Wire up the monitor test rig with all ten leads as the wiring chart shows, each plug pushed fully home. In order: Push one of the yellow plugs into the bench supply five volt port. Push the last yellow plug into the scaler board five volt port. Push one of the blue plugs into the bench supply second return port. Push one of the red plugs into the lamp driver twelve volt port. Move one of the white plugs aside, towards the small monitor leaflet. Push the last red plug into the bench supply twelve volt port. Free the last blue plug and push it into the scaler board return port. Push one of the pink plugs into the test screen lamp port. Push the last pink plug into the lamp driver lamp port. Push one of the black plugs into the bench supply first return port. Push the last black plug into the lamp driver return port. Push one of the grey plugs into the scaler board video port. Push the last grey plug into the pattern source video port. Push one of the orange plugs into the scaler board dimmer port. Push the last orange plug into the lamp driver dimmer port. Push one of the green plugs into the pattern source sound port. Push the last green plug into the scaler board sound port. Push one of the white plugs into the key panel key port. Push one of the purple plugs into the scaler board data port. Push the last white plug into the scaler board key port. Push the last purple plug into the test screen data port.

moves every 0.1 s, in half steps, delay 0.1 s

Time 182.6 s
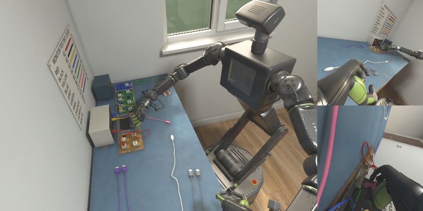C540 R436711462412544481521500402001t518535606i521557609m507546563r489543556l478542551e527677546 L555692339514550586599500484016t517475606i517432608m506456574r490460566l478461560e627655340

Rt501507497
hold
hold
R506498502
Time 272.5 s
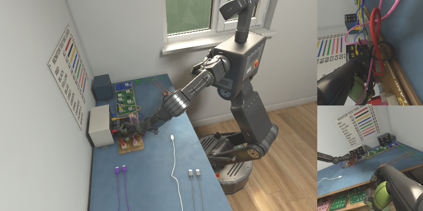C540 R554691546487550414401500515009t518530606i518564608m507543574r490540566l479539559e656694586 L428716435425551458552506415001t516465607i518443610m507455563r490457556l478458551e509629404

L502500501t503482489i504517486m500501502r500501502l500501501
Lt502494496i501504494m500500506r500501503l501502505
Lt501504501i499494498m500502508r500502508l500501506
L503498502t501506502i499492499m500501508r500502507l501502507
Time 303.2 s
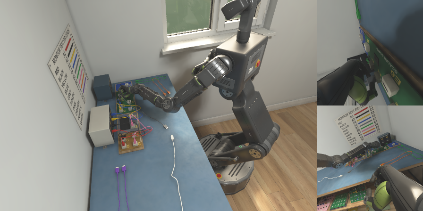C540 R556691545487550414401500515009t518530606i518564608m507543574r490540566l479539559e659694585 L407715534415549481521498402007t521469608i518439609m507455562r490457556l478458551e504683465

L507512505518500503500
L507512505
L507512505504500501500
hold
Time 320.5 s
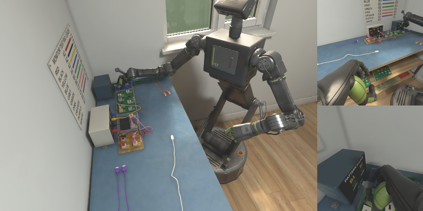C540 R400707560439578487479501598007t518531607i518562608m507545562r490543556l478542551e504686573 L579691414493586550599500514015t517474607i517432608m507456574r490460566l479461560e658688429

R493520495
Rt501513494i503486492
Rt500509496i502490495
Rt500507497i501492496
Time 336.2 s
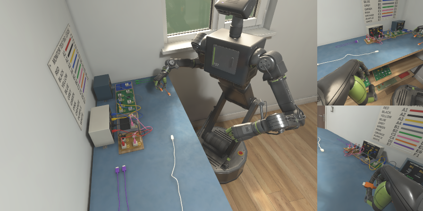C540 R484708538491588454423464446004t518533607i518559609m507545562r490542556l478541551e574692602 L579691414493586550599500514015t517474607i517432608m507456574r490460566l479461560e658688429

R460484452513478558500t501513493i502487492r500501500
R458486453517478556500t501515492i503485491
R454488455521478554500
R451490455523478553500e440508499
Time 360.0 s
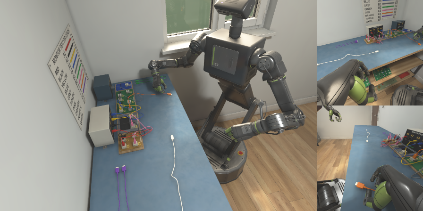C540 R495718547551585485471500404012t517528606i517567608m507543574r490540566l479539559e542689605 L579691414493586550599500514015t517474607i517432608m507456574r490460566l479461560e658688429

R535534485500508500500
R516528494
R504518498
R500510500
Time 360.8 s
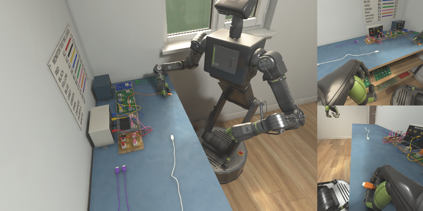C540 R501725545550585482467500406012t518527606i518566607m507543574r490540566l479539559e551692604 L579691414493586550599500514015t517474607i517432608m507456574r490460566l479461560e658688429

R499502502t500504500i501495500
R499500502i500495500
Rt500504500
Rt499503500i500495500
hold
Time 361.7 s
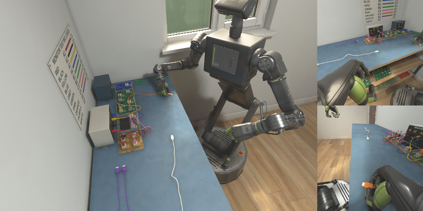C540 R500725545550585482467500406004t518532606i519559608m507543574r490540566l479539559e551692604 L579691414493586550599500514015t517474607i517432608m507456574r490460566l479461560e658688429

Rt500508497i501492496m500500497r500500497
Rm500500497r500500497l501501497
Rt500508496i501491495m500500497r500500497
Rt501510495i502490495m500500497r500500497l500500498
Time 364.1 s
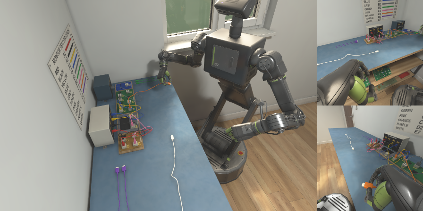C540 R501700545541585467437500422004t517533607i519559609m507545563r490543556l478541551e559690606 L579691414493586550599500514015t517474607i517432608m507456574r490460566l479461560e658688429

R492500470500496500500
R490500456500492500500
R487498442500490500500e451514480
R485496431500488500500e442516471
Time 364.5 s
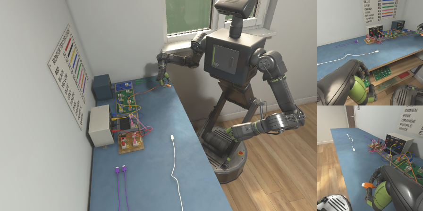C540 R499700536543585469441500419004t517533607i519559609m507545563r490543556l478541551e551692604 L579691414493586550599500514015t517474607i517432608m507456574r490460566l479461560e658688429

R487494422500486500500e433514467
R487490415500484503500t501508496i501491495e426510462
R489488409500484503500t501509495i501490494
R492484408499482502500t501511495i502488493
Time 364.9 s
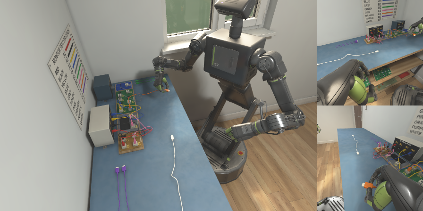C540 R496699518545585475451500413004t517533607i518559609m507545563r490543556l478541551e535694596 L579691414493586550599500514015t517474607i517432608m507456574r490460566l479461560e658688429

R493482409499482502500t501512494i503487492
R496480412499482502500t501514493i503486491
R500480414499482502500t501515492i501485490e430488443
R500480417499484502500e432482447
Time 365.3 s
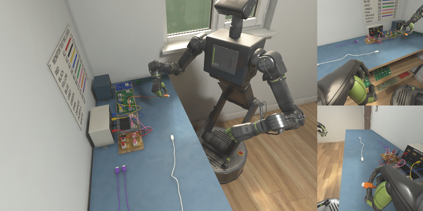C540 R495696502548586481462500407004t517533607i520559609m507545563r490543556l478541551e522694586 L579691414493586550599500514015t517474607i517432608m507456574r490460566l479461560e658688429

R500482424499484502500t502515492e439480447
R500484431499486502500e447478450
R498486440499488502500e454476458
R497488449499490502500e461476465
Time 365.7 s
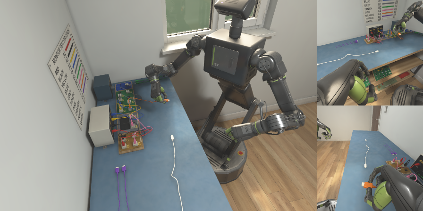C540 R495693486549586487473501404004t518533607i521559609m507545563r490543556l478541551e508689575 L579691414493586550599500514015t517474607i517432608m507456574r490460566l479461560e658688429

R496490460499492502500e470476474
R495492472e477480484
R496494482497498500500t501513493i499487492e484486491
R499496492t501509496i499491495m500501499r500501499l500501499
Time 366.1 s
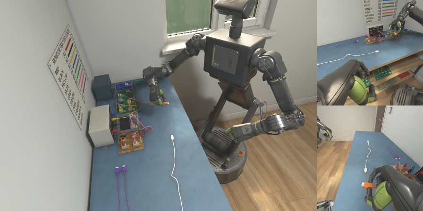C540 R493691477549587489478500402004t517533607i520559609m507545563r490543556l478541551e500683569 L579691414493586550599500514015t517474607i517432608m507456574r490460566l479461560e658688429

Rt501507497i500492496
R502498501t501507496
Rm500500501
Rl500499501
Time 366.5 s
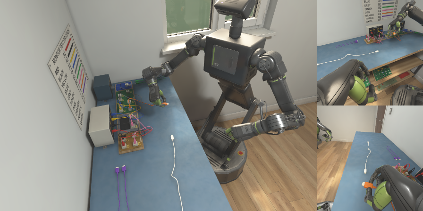C540 R493691477549587489478500402005t518533607i519559609m507546562r490544555l478542550e500683568 L579691414493586550599500514015t517474607i517432608m507456574r490460566l479461560e658688429

hold
hold
R502498504
hold
hold
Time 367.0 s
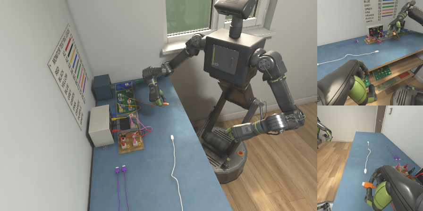C540 R493691477549586489478500402005t518533607i519559609m507546563r490544555l478541551e500683569 L579691414493586550599500514015t517474607i517432608m507456574r490460566l479461560e658688429

hold
R499500502502500501500
R498508499503498507500
R498518496504496518500
R496528492505492531500
R491530489505490541500
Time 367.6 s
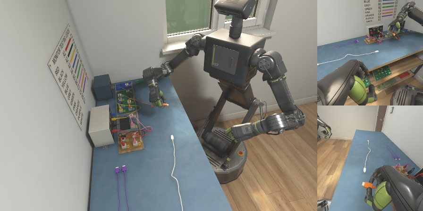C540 R493693477544589491480500402005t518533607i519559609m507546563r490544555l478541551e500683568 L579691414493586550599500514015t517474607i517432608m507456574r490460566l479461560e658688429

R489528487507488549500
R488520486507486556500
R486510488507486563500i501492495
R488502486504486567500
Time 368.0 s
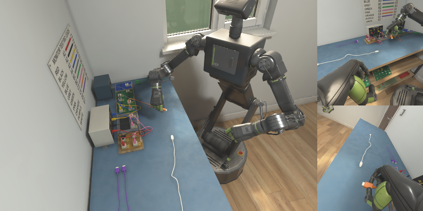C540 R489700474511599499488500401005t518533607i519559609m507546563r490544555l478541551e499682566 L579691414493586550599500514015t517474607i517432608m507456574r490460566l479461560e658688429

R490494486501484567500
R492488487501484564500t500509496i501490495
R493480485499484563500t500510495i502489494
R497474483496484561500t500511494i502488493
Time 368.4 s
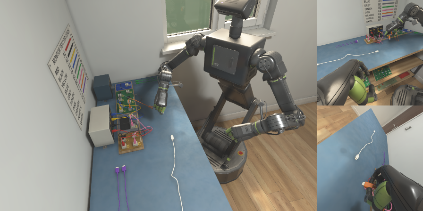C540 R484699470457590500501500400005t518533607i518559609m507546563r490544555l478541551e498681564 L579691414493586550599500514015t517474607i517432608m507456574r490460566l479461560e658688429

R503468482495482555500t500507496i502491495
R508464486494482550500t500509496i502490495
R510460485493484544500t500507496i502491495e494494498
R514460488495486535500t500509496i501490495e491490496
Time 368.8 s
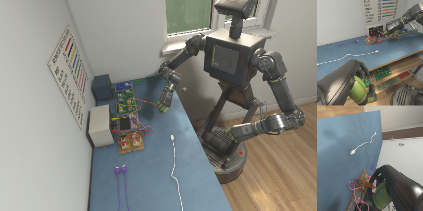C540 R483692466429569491513500401005t517533607i518559609m507546563r490544555l478541551e498682564 L579691414493586550599500514015t517474607i517432608m507456574r490460566l479461560e658688429

R513464492496488527500t500507497i501492496e493492495
R508478496497494515500i502492495e497496498
hold
hold
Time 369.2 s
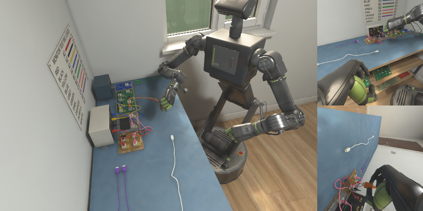C540 R485685464417553482521500402005t517533607i518559609m507546563r490544555l478541551e496680563 L579691414493586550599500514015t517474607i517432608m507456574r490460566l479461560e658688429

R500498503
hold
hold
hold
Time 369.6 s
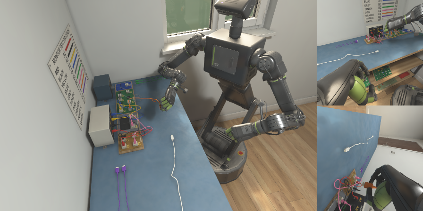C540 R485685464417553483521500402005t517533607i519559608m507546563r490544555l478541551e496680563 L579691414493586550599500514015t517474607i517432608m507456574r490460566l479461560e658688429

R500498500
R493494490
R479484471
R475480463
R484484474
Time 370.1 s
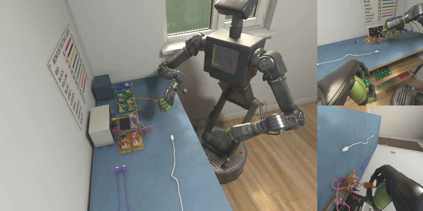C540 R483684461417553483520500402005t517533607i519559608m507546563r490544555l478541551e496679560 L579691414493586550599500514015t517474607i517432608m507456574r490460566l479461560e658688429

R494492491
hold
hold
hold
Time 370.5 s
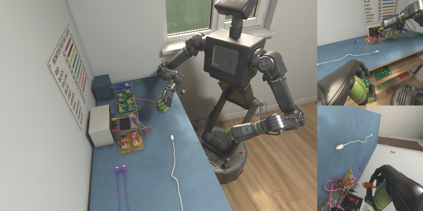C540 R481682457417553483520500402005t517533607i519559608m507546563r490544555l478541551e495679556 L579691414493586550599500514015t517474607i517432608m507456574r490460566l479461560e658688429

hold
R498496499
R491492489e502502487
R487488481e501502478
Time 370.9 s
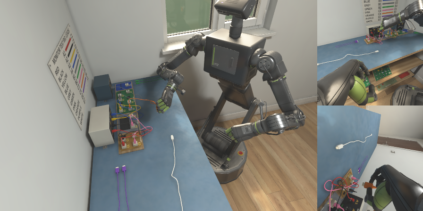C540 R480682456417553483520500402005t517533607i519559608m507546563r490544555l478541551e495679556 L579691414493586550599500514015t517474607i517432608m507456574r490460566l479461560e658688429

R490490486
hold
hold
R500498503
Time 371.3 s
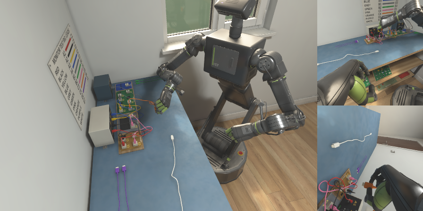C540 R478680454417553483521500402005t517533607i519559608m507546563r490544555l478541551e495679553 L579691414493586550599500514015t517474607i517432608m507456574r490460566l479461560e658688429

hold
R487506498500498500500t501510495i502489494r500499501
R469520492t501511494
R443534487501500496500i502488493
R423548480501500491500
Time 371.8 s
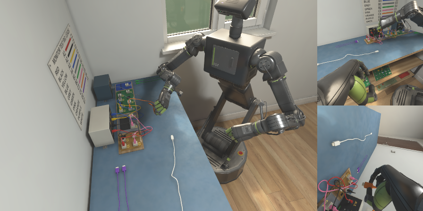C540 R474684452417554482521500402004t517533606i520559609m507546563r490543556l478541551e494678554 L579691414493586550599500514015t517474607i517432608m507456574r490460566l479461560e658688429

R411554476501500491500t500512494i500487493
R410558475503500490500t501515492i500485491
R416562477503498490500t502517491i502483489
R423564480501498491500t502519488i504480486
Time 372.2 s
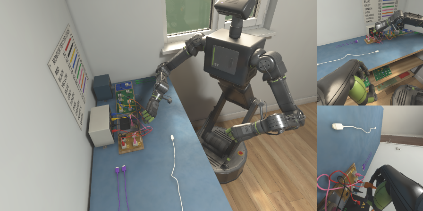C540 R457694447421559484521501402005t517533607i518559609m507546563r490543556l478541551e493677552 L579691414493586550599500514015t517474607i517432608m507456574r490460566l479461560e658688429

R439560486t503521487i505479485
R455552490t503523485i504477483
R475536497
R491514499i505477483
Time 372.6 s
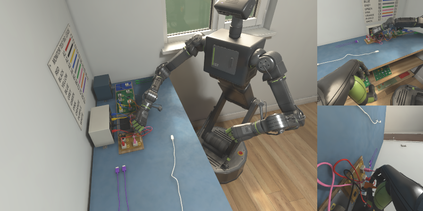C540 R442708444424563484521501402004t517533607i519559609m507546563r490543556l478541551e493676547 L579691414493586550599500514015t517474607i517432608m507456574r490460566l479461560e658688429

Rt503520488i503480486m500500499r500501499l501501499
Rt503516491i503484490m500500498r499501498l500501499
Rt502512494i502487493
R501496506492500504500m500499500
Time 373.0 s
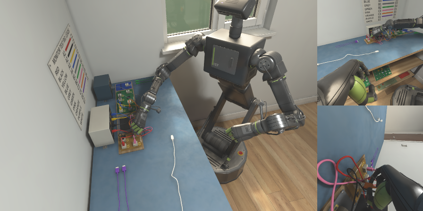C540 R442709443424562484521500402004t517533607i518559609m507546561r490544555l478542550e493676547 L579691414493586550599500514015t517474607i517432608m507456574r490460566l479461560e658688429

R500492507481502513500m500500501r500500501
R500498507477504518500
R502508504482502514500t502513493i502486492m500500501
R503514500489502509500t502516491i502484490l501499501
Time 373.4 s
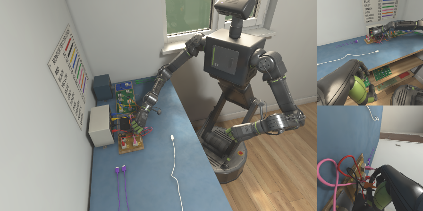C540 R442709444419554478520492402004t517533607i519559609m507545562r490544555l477542550e497681550 L579691414493586550599500514015t517474607i517432608m507456574r490460566l479461560e658688429

R503512492t502515492i503485491
R503506490499500502500t502512494i503487493l501500500
R503500490
R503498500
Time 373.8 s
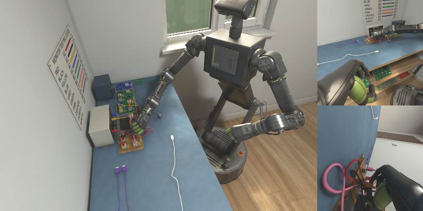C540 R442711442417550476520488403004t517533607i518559609m507545563r490544556l478542551e501685548 L579691414493586550599500514015t517474607i517432608m507456574r490460566l479461560e658688429

R500498514
R496498519
hold
hold
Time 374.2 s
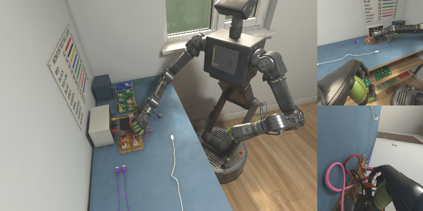C540 R442711444417550476520488403004t518533607i523558609m507545563r490544556l478542550e501685550 L579691414493586550599500514015t517474607i517432608m507456574r490460566l479461560e658688429

hold
R500496500
R498496499
R498498499
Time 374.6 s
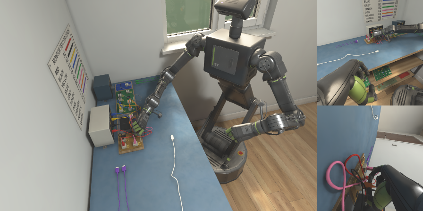C540 R441711444417550476520488403004t518533607i523558609m507545563r490544556l478542550e501685550 L579691414493586550599500514015t517474607i517432608m507456574r490460566l479461560e658688429

R500502500
R502502501
R500504503
R500506503
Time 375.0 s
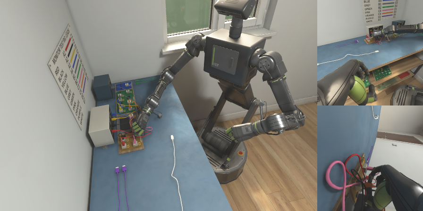C540 R441711443416550476520488403004t517533607i523558609m507545563r490544556l478542550e501685549 L579691414493586550599500514015t517474607i517432608m507456574r490460566l479461560e658688429

R500508503t502514493i498487492
Rt502516491i498485490
R500506503t503519489i497484489
Rt505520488i497482487
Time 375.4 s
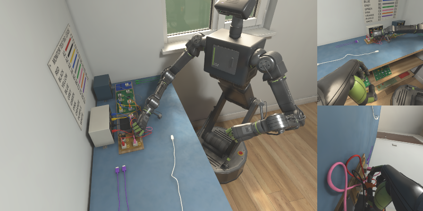C540 R442712443416550476520488403003t515533607i523558609m507545563r490544556l478542550e501686549 L579691414493586550599500514015t517474607i517432608m507456574r490460566l479461560e658688429

Rt505522486i503478484
Rt506525484i506476482
hold
R499502502
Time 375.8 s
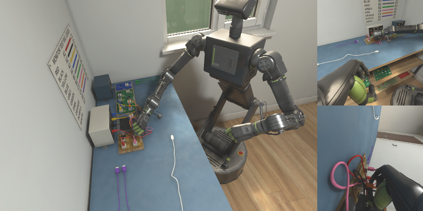C540 R441712443417550476520488403004t515533607i518559610m507545563r490544556l478542550e501686549 L579691414493586550599500514015t517474607i517432608m507456574r490460566l479461560e658688429

hold
R500504503
R499506504
hold
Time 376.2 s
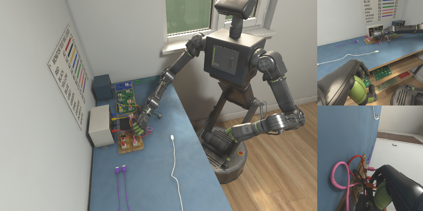C540 R441712443416549476520488403004t515533607i518559610m507545563r490544556l478542550e501686549 L579691414493586550599500514015t517474607i517432608m507456574r490460566l479461560e658688429

hold
R499500502
R500494503
R502492504
R504490505t505523485i505477483
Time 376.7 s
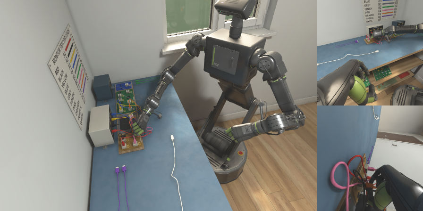C540 R442712443417550476520488403004t515533607i518559610m507545563r490544556l478542550e501686549 L579691414493586550599500514015t517474607i517432608m507456574r490460566l479461560e658688429

Rt504519489i504481487m500500499r500500499
R502494504t503515492i503485490m500501498
Rt503513494i502486492m500500499
hold
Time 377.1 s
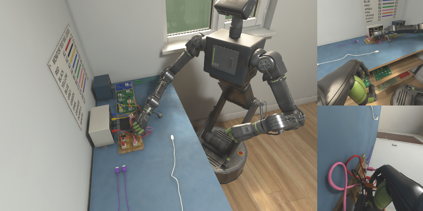C540 R442711444417550476520488403004t516533607i519559610m507545562r490543555l478542550e501686550 L579691414493586550599500514015t517474607i517432608m507456574r490460566l479461560e658688429

Rt503513493m500500501
hold
R499500502
R499504502
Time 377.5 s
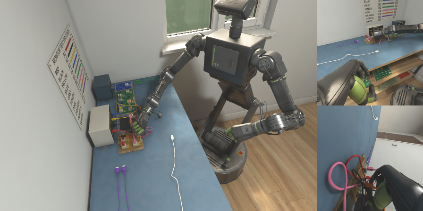C540 R442711444417550476520488403004t516533607i518559610m507545562r490543555l478542550e501686550 L579691414493586550599500514015t517474607i517432608m507456574r490460566l479461560e658688429

R499504502
R500504503
R502506501
R502508501t503514493i503485491
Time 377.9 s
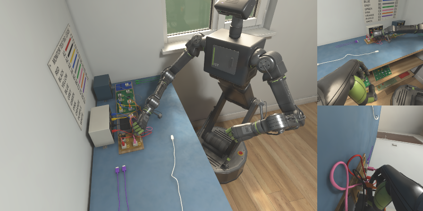C540 R442712444416550476520488403005t516533607i518559610m507546562r490543555l478542550e501686550 L579691414493586550599500514015t517474607i517432608m507456574r490460566l479461560e658688429

Rt503517491i503483489r500500501l500500501
Rt504519489i504481487
Rt504521488i504479486
Rt505523486i504478484
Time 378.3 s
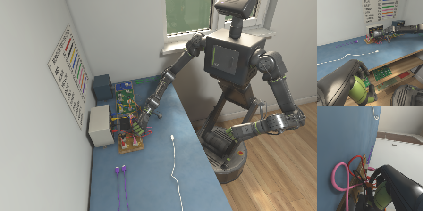C540 R442712443416549476520487403004t515533607i519559610m507546562r490543556l478542551e502686549 L579691414493586550599500514015t517474607i517432608m507456574r490460566l479461560e658688429

Rt506525484i505476481
Ri505476482
hold
hold
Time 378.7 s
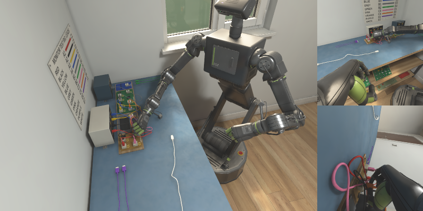C540 R442713444416550476520487403004t515533607i518559609m507546562r490543556l478542551e502686549 L579691414493586550599500514015t517474607i517432608m507456574r490460566l479461560e658688429

R500504500
R500504503
R501506506
R499508504
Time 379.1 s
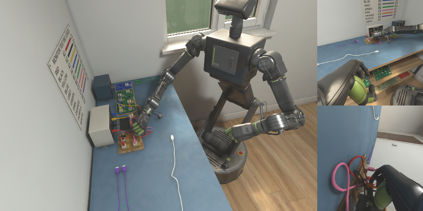C540 R442713444416550476520488403004t515534607i518559609m507546562r490543556l478542551e502686549 L579691414493586550599500514015t517474607i517432608m507456574r490460566l479461560e658688429

R499510504
hold
hold
R499514504
